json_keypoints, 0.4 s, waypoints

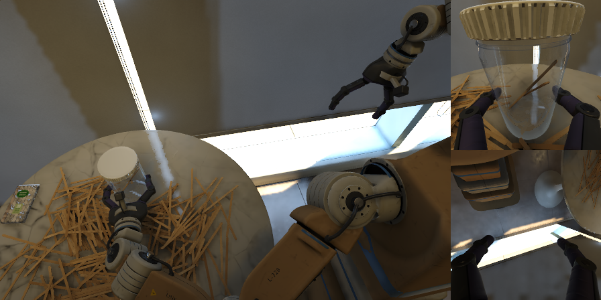R 304 95 213, 0 25 -97, 22 94 25, 110, tips 0 -64 146, 0 63 147. L 291 721 64, 96 8 -27, 9 -100 0, 85, tips 0 52 146, 0 -49 147. Camera -140 518 728, 59 -10 -80, -19 -98 -1
{"right": {"points": [304.0, 64.7, 329.3, 289.9, 33.4, 197.2, 318.9, 156.2, 229.2], "thumb": [0.0, -63.8, 145.9], "index": [0.0, 62.9, 146.8]}, "left": {"points": [176.4, 711.2, 96.2, 296.0, 669.0, 63.5, 286.9, 773.6, 63.8], "thumb": [0.0, 52.4, 145.9], "index": [0.0, -49.2, 147.2]}}

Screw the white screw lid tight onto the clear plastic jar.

{"right": {"points": [303.6, 64.6, 329.4, 289.6, 33.3, 197.3, 318.5, 156.0, 229.2], "thumb": [0.0, -63.7, 146.0], "index": [0.0, 62.7, 146.8]}, "left": {"points": [176.5, 711.4, 93.2, 295.4, 676.7, 60.3, 287.6, 766.4, 60.6], "thumb": [0.0, 24.7, 143.4], "index": [0.0, -8.4, 139.1]}}
